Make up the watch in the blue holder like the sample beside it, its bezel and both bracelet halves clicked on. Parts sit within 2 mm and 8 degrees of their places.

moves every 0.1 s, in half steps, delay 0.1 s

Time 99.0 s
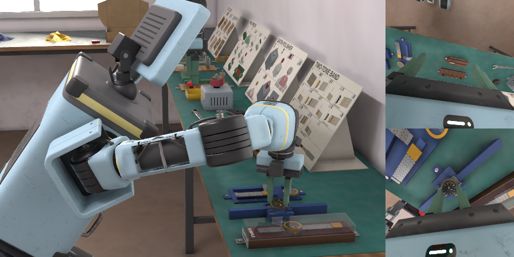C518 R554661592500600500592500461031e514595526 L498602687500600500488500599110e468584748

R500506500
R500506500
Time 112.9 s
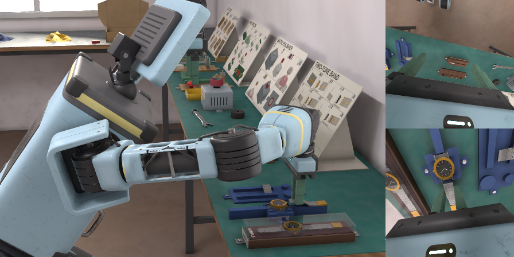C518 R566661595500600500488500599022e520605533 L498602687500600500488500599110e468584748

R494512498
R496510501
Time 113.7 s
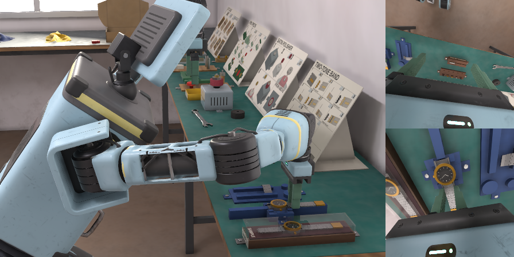C518 R564664594500600500488500599022e520606531 L498602687500600500488500599110e468584748

hold
R500500500500500500511
hold
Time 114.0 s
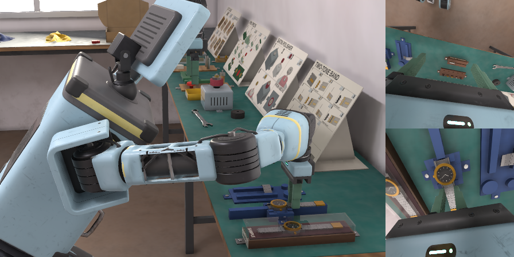C518 R564664594500600500488500599022e520606531 L498602687500600500488500599110e468584748

hold
hold
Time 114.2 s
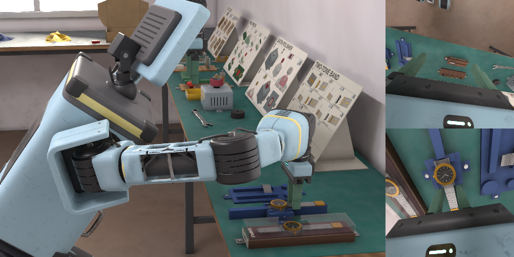C518 R564664594500600500488500599033e520606531 L498602687500600500488500599110e468584748

R500494500
R500476500
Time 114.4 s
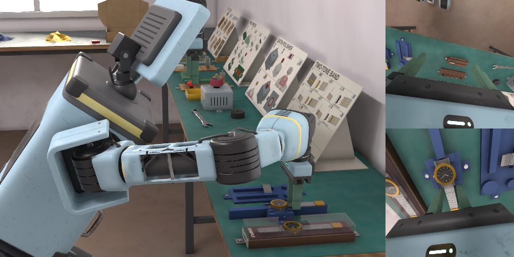C518 R564664594500600500488500599033e520606531 L498602687500600500488500599110e468584748

R499460502500506500500
R498464506502520501500
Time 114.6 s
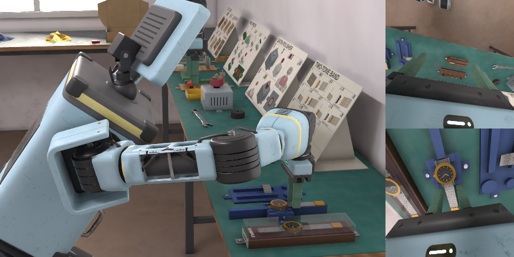C518 R564662594500600500488500599033e520606531 L498602687500600500488500599110e468584748

R497478510506538502500
R494490513507560504500
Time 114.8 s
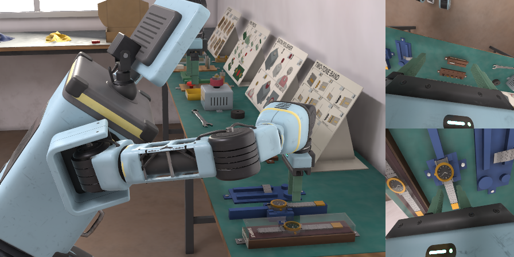C518 R564657595500600501494499600033e519604532 L498602687500600500488500599110e468584748

R492498514509574505500e497496495
R491502516510582507500e496496493
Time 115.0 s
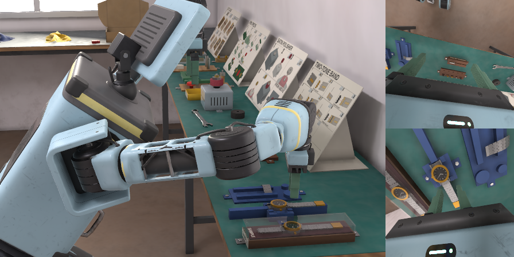C518 R563656597499600505523496597033e519603531 L498602687500600500488500599110e468584748

R493504517510586509500e495492495
R493504519509588511500
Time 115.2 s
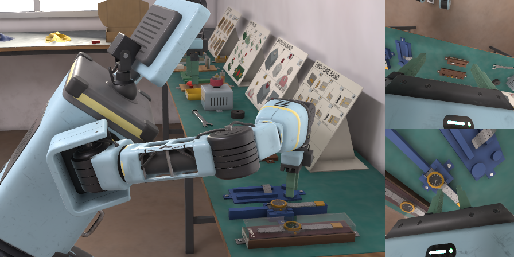C518 R563656598499600508544493589033e519603531 L498602687500600500488500599110e468584748

R491502518511586511500
R491502516511586513500
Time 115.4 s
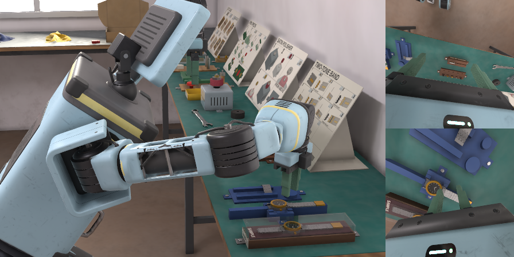C518 R562657600498599512571493570033e519602530 L498602687500600500488500599110e468584748

R493502517510584517500
R493504519509586519500e497494497
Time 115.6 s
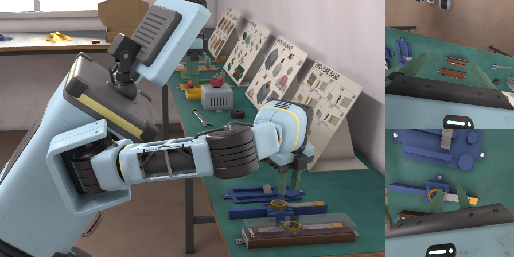C518 R561657602498598518593495537033e518602529 L498602687500600500488500599110e468584748

R493504519509586519500e495492495
R491502518509584521500e495492495
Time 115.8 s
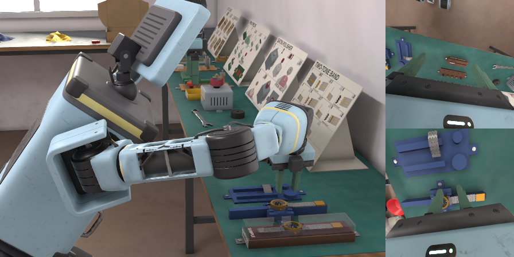C518 R560657604497598521599500513033e518602529 L498602687500600500488500599110e468584748

R491500518508584525500
R493502517510584525500
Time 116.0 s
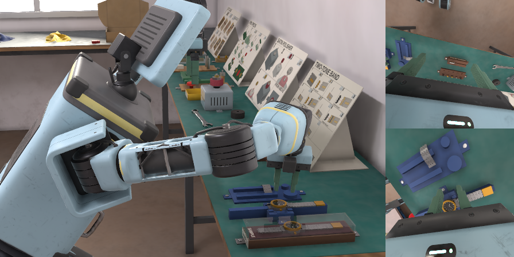C518 R559658606497597526596510474033e517601528 L498602687500600500488500599110e468584748

R493502519509584527500
R491502516508582529500
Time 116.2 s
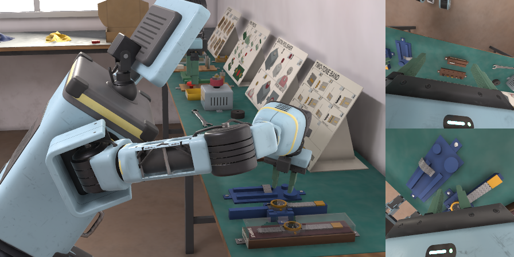C518 R559658608497596529586518453033e517601528 L498602687500600500488500599110e468584748

R491502518508582531500e496488499
R493502517507582533500
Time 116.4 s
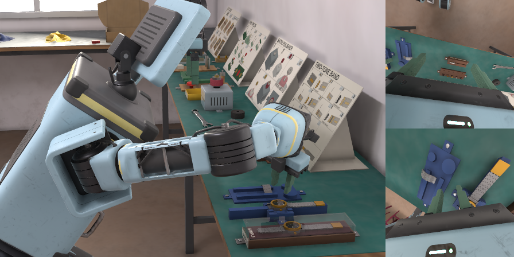C518 R557658610496594535559530425033e516600527 L498602687500600500488500599110e468584748

R493502519507580535500
R491502516506578537500
